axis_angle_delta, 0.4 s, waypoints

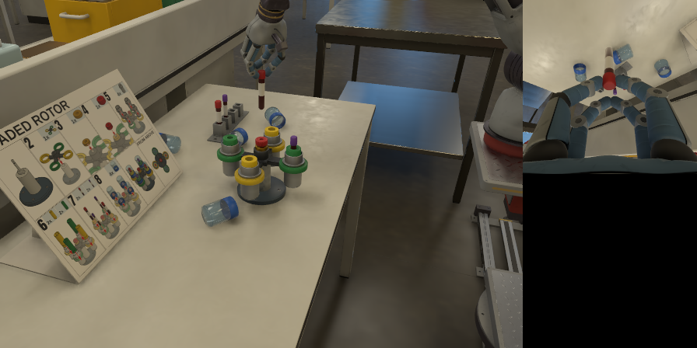R 954 141 247, 27 -27 -92, 71 71 0, 14, tips 18 -15 146, 18 14 146, -18 7 147, -18 -4 147. Base. Camera 615 1180 601, 26 -81 -52, -95 -30 0

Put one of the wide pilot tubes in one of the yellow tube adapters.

position: -8.4 9.8 0.9; rotation: 0.40 0.89 -0.21 0.3; gripper: 0.1; thumb: 0.0 0.7 -0.3; index: 0.0 -1.1 -0.5; middle: 0.0 -1.4 -0.7; ring: 0.0 1.5 -0.7
base: 0.0 0.0 0.0
